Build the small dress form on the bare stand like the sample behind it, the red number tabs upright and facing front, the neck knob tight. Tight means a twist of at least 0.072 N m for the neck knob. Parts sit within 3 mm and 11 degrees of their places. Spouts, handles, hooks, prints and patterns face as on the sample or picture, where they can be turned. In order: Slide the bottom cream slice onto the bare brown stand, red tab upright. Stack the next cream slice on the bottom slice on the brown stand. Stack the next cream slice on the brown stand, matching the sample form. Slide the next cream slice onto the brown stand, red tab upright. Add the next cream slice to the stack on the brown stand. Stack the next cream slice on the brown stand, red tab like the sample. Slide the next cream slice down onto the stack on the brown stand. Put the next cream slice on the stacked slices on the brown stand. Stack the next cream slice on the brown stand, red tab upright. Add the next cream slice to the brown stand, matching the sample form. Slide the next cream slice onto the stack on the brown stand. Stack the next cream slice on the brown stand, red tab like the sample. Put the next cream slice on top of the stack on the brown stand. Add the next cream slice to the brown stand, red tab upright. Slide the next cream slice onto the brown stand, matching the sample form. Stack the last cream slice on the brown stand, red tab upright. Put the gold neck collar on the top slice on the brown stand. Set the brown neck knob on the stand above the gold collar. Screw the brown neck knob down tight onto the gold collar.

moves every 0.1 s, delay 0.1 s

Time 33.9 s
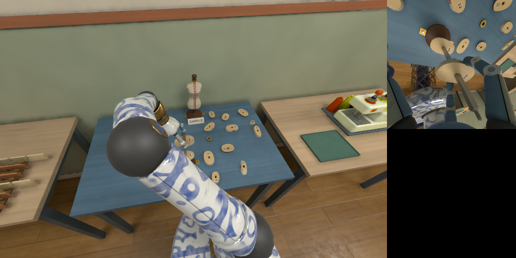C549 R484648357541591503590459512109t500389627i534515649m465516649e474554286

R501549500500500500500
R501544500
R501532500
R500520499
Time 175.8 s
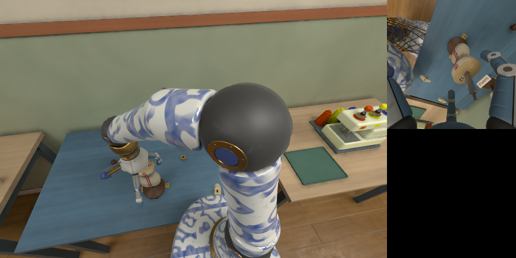C549 R453632314500600503481497598142t500389627i560534646m440534646e514529276

R509497546499491500500
R511506553499490499500
R514512553500490499500
R517517550501490500500
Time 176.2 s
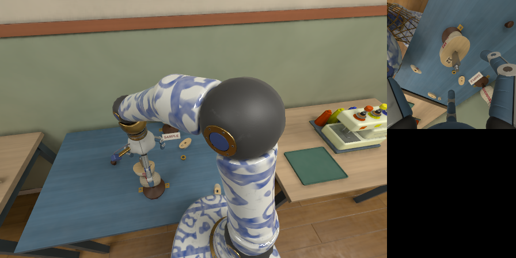C549 R457631333500600501467499594142t500389627i560534646m440534646e511532285

R520521548501490500500
R521524546500490500500
R522527543500491500500
R523530540501491500500
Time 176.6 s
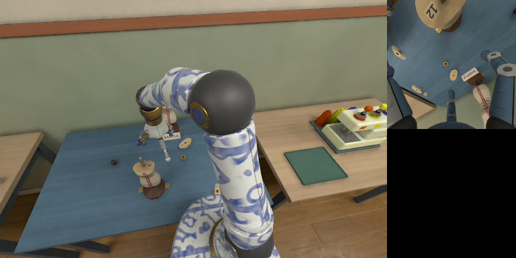C549 R466641354500600500453500588142t500389627i560534646m440534646e509538299

R525533538501490500500
R525534535500490500500
R526536533500490500500
R526538530501491500500
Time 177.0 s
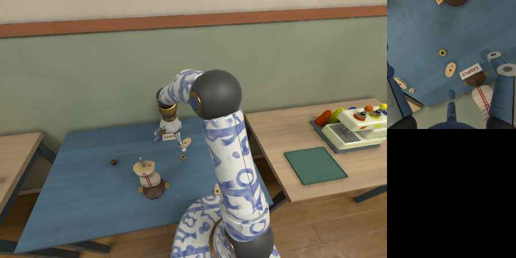C549 R477656370500600500440500580142t500389627i560534646m440534646e510547314

R526540527501491500500
R525541525500490500500
R523541522500491500500
R518536516501494500500
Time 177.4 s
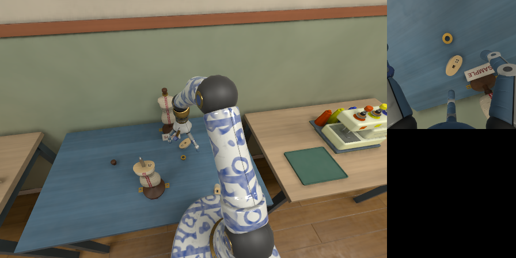C549 R488673382500600499429501570142t500389627i560534646m440534646e513559327

R511529509501497500500
R505515503501499500500
R502504500
hold
